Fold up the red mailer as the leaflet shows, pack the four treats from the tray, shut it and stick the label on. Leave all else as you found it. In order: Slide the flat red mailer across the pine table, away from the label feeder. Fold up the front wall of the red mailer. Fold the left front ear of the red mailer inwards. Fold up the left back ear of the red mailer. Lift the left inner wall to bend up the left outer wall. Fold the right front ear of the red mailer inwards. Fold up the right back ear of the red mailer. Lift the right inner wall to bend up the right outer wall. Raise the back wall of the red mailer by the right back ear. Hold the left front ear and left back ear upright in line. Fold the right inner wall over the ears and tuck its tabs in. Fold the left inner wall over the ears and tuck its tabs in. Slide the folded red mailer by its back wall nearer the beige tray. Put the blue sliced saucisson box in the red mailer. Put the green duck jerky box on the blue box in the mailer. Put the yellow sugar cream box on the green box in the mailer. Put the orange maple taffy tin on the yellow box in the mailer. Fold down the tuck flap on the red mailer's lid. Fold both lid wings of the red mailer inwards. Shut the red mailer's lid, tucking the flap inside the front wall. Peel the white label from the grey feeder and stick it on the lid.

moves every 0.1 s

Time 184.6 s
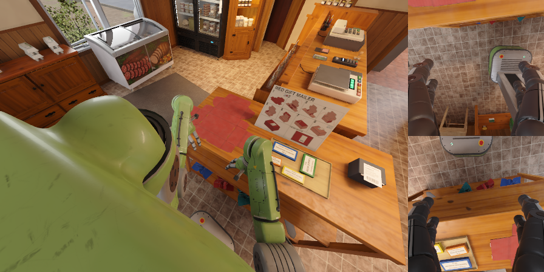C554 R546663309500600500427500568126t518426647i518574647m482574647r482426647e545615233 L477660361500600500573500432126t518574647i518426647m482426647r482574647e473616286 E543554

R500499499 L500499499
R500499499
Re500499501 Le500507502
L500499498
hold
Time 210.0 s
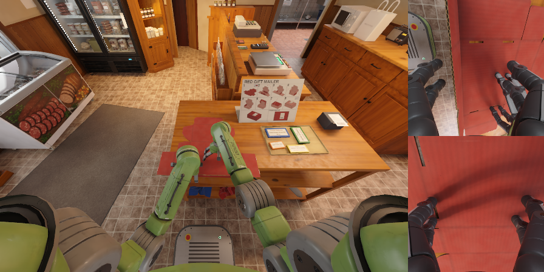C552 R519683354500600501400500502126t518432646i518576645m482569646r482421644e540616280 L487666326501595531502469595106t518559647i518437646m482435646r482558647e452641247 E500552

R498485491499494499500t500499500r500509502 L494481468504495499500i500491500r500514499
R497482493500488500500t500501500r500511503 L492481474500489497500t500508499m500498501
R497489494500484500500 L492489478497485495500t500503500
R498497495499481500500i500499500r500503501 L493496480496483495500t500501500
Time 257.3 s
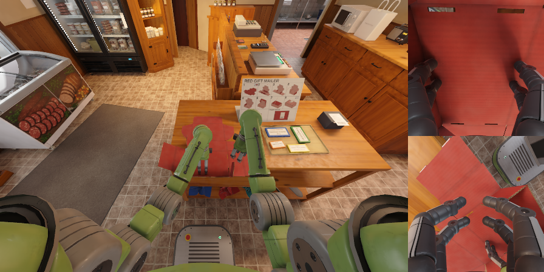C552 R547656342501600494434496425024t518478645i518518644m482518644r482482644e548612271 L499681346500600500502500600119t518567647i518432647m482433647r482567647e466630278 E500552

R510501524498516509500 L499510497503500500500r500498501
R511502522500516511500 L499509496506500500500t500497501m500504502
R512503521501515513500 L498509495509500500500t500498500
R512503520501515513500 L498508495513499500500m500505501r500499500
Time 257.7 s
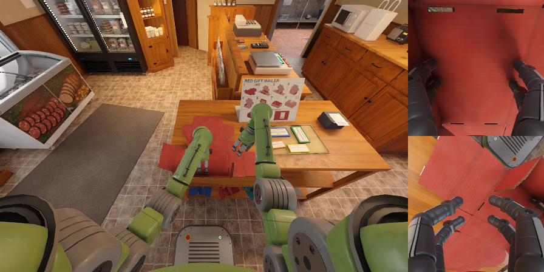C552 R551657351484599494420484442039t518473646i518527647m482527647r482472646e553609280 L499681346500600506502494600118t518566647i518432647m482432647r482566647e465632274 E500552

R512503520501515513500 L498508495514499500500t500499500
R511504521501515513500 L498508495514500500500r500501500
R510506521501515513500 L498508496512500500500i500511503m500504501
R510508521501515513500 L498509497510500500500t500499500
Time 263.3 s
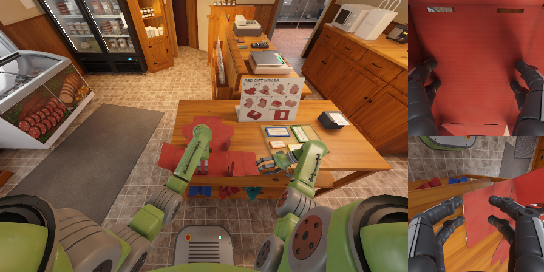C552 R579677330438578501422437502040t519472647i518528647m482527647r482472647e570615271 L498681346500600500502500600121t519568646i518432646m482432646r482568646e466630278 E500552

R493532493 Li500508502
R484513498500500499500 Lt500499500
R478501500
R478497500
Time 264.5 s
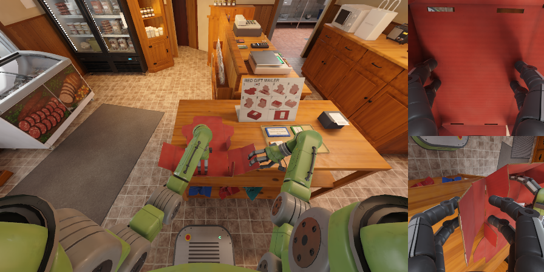C552 R563657333439579501421439502041t518471646i518528647m482527647r482471647e563610266 L498681346500600500502500600120t518568647i518432646m482432646r482568647e466630278 E500552

R469465514500500496500t500502500e490499502 Li500508503m500501501r500498500e498503496
R464470514500500493500e488499502 Le498502496
R461475513500500492500
R459479512500500492500 Lt500499500
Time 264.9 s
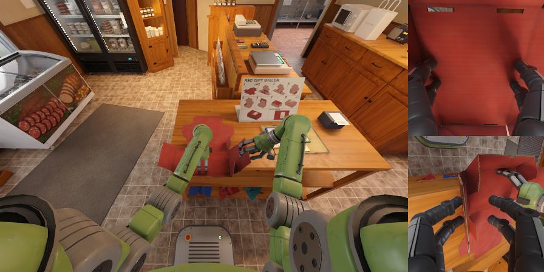C552 R549646338447585501415447502040t518472646i518528647m482527647r482472647e558609267 L498681346500600500502500600120t518568647i518432647m482432647r482568647e466629278 E500552

R458485511499500493500
R459489511499500493500
R463493508500500494500
R470497505501500496500
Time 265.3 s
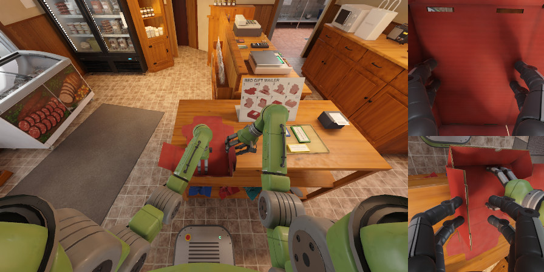C552 R534642342456590501410456502040t518472646i518528647m482527647r482472647e553608269 L499681346500600500502500600120t518568647i518432647m482431647r482568646e466629278 E500552

R480500502500500498500 Lm500502500
hold
R513501500501500503500t501501500 Lr500499501
R533502499502501506500
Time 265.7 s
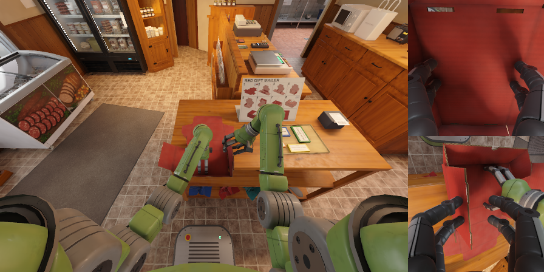C552 R534642342455589502411455502039t519473646i518528647m482527647r482472647e552608269 L499681346500600500502500600120t518568647i518432647m482432646r482568647e466629278 E500552

R547503498504502508500
R551503498506503508500
R553497498506504508500
R550491498506504506500t499500500 Lt501500500
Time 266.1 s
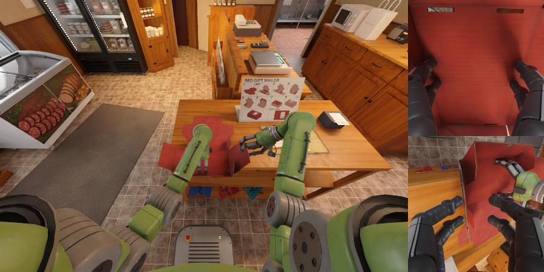C552 R555641342445583511417445502039t519473646i518528647m482527647r482472647e558608267 L498681346500600500502500600120t518568647i518432647m482432647r482568647e466629278 E500552

R532491499504502503500t499499500 Li500508502
hold
R499499501500500500500
Li500508502
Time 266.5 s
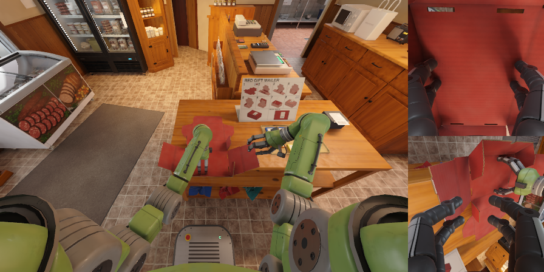C552 R561640342444581513418443501040t518472647i518528647m482527647r482472647e561607267 L499681346500600500502500600120t519568647i518432647m482432646r482568647e466629278 E500552

R498500503500501499500t500503500i500497500m500497500r500503500
R492504517502501493500t500505500i500495500m500496500r500505500 Lt499500500
R486508534504502486500t500501500i500499500m500499500r500502500
R482511543505503482500t500506498i500490497m500490497r500510497
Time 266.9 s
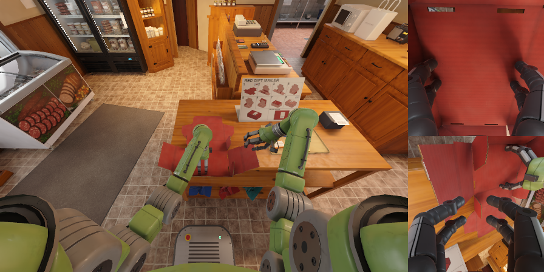C552 R557642351454587517411453501034t518475646i518524647m482525647r482475647e560610271 L498681346500600500502500600120t518568646i518432646m482433646r482568647e466629278 E500552

R481512545506503481500t500502500i500499500m500498500r500502500
R479513543507503481500t500506499i500491498m500492498r500508498 Lm500500501
R478514542506503481500t500499501i500503501m500503501r500497501
R476518542502501482500
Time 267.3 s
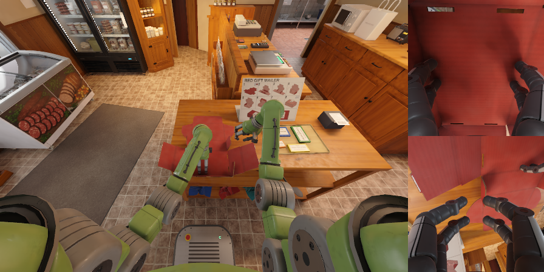C552 R551647366476594524403475502023t518480646i518519645m482519645r482481645e555615281 L499681346500600500502500600120t518568646i518432646m482432647r482568647e466629278 E500552

R473521544498500483500 Lr500499500
R470524543496500484500
R471524539496500486500
R480516524497500491500
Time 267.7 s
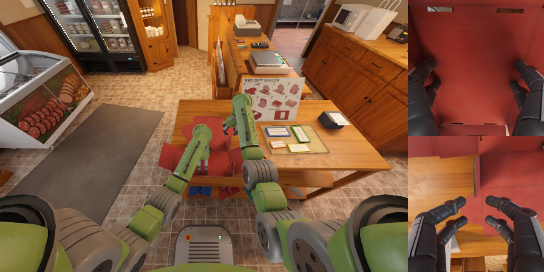C552 R540658385499598517400498502030t518477646i518523646m482523646r482477646e547612297 L499681346500600500502500600120t518568646i518432646m482432647r482567647e466629277 E500552

R492506509
R499501500501500499500 Lt500500501i500509503
Lm500501500
Lr500500501
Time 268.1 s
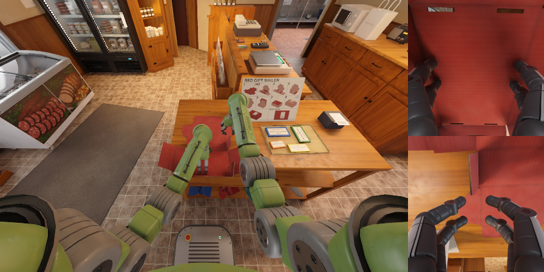C552 R539658385500598518400500502030t518477646i518523646m482523646r482477646e545611299 L499681346500600500502500600120t518568647i518432647m482432647r482568647e466629277 E500552

R500502500t500502500i500498500m500498500r500502500 Lt501500500
R500511500t500505500i500496500m500496500r500504500
R500521500i500496500m500496500r500504500
R500527500t500505500i500496500m500496500r500504500
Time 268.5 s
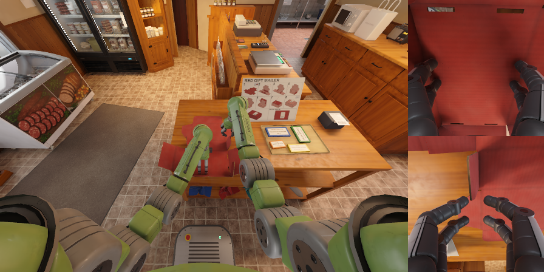C552 R539664385500598517400500502022t518482646i518519646m482519646r482481646e545613299 L499681346500600500502500600120t519568647i518432647m482432647r482568647e466629277 E500552

R501525500500499499500t500505500i500496500m500496500r500504500 Lr500500499
R500516499t500505500i500496500m500496500r500504500
R500506500t500505500i500496500m500496500r500504500 Li500508502
Rt500505500i500496500m500496500r500504500 Lr500501500
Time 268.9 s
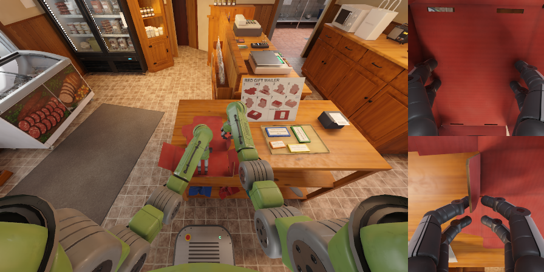C552 R539670385501598517400501501011t518488646i518515646m482515646r482485646e545615298 L499681346500600500502500600120t519568647i518432647m482432647r482568646e466629277 E500552

Rt500505500i500496500m500496500r500504500 Lt499499500
Rt500505500i500496500m500496500r500504500
Rt500505500i500496500m500496500r500504500
Rt500504500i500496500m500496500r500504500
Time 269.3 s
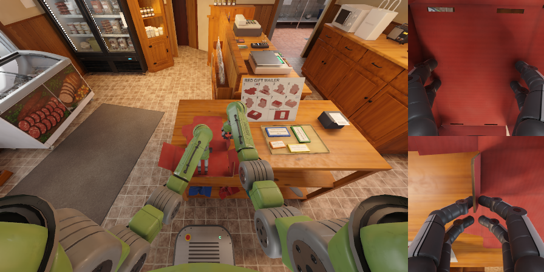C552 R539669385501598517400501501002t518494647i518511647m482510646r482490646e545615298 L499681346500600500502500600120t518568646i518432647m482432647r482568646e466629277 E500552

Rt501500500i500495500m500496500r500505500
Rt500499500i500501500m500495500r500505500
Ri500501499m500495500r500505500 Lr500500501
Rt500511495i500487494m500489494r500511494
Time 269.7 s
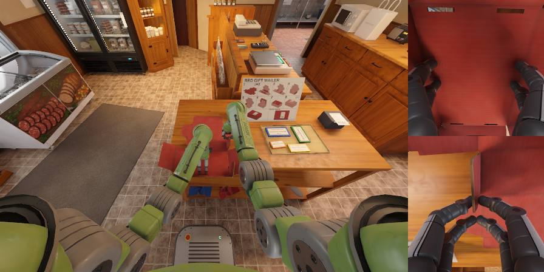C552 R539669385501598517400501501002t518493647i518511646m482507647r482493647e545615298 L499681346500600500502500600120t518568646i518432647m482432647r482568647e466629277 E500552

R499500499t500519490i500474486m500477486r500523486
R499497497502500500500t500525485i500465479m500469478r500532478 Li500507502
R498494494503500500500r500530479
R498490490506500500500m500470480 Lt500499500
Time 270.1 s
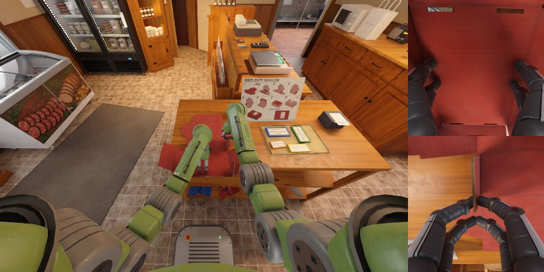C552 R539668384501598520400501501000t518495646i518508646m482505645r482495645e545617296 L499681346500600500502500600120t518568647i518432646m482432647r482568647e466629277 E500552

R497488487507500500500
R497487483508500500500 Li500508503
R496488481509500500500
R496490479510500500500
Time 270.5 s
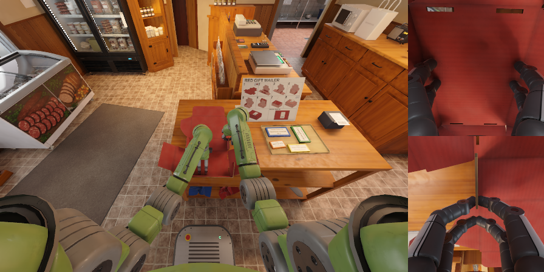C552 R538663378501594534400500502000t518495646i518508646m482505645r482495645e545622284 L499681346500600501503499600120t518567647i518431647m482432646r482567647e466629277 E500552

R496491477510500500500 Lt501500500r500501499
R497493476509500500500 Lt500501500
R498496476509500500500 Lt500501500
R499499476509500500500
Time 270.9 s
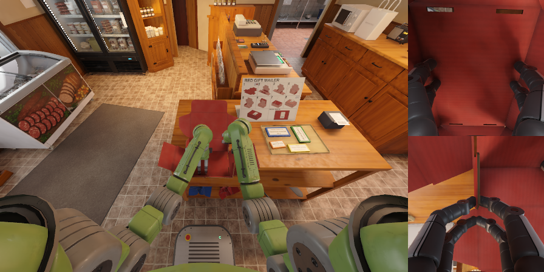C552 R537661369501588547400500502000t518495646i518508646m482505645r482495645e546629269 L499681346500600501503499600120t518567646i518431647m482431646r482568646e466629277 E500552

R499502477509500500500 Lr500501500
R499505478508500500500 Li500509502
R498508479507499499500 Lt501501500i500510502
R498509481506499500500 Lt501501500
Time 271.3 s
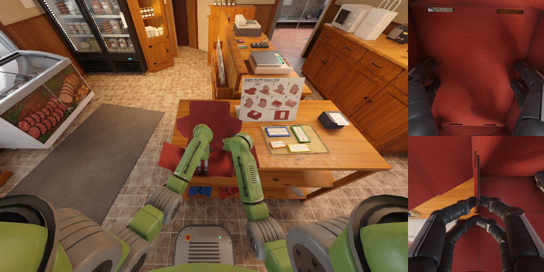C552 R537661361501581558400500502000t518496646i518508646m482505645r482495645e547633254 L499681346500600500503500600120t518568646i518432646m482432646r482568646e466629278 E500552

R499510484505500500500
R500509489504500500500 Lm500501501
R500508492 Lm500501501r500500501
R499507496500500500500t501522487i499466478 Li500509503
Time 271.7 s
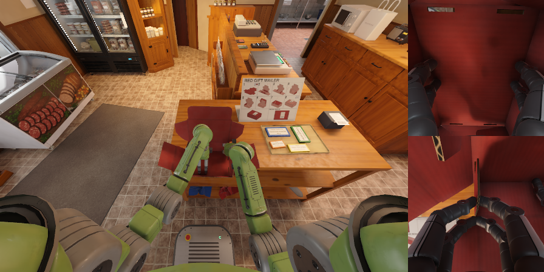C552 R537663358501578563400500502000t518496646i518508646m482505645r482495645e549635246 L499681346500600500503500600120t518568646i518432646m482432647r482569647e466629278 E500552

Lr500499501
hold
Lr500499500
L498506497501498500500t500497500i500508501m500503500r500498500
L496488496504493500500t500491500i500510500m500508500r500492500
L494467495508487499500t500488500i500512500m500511500r500488500
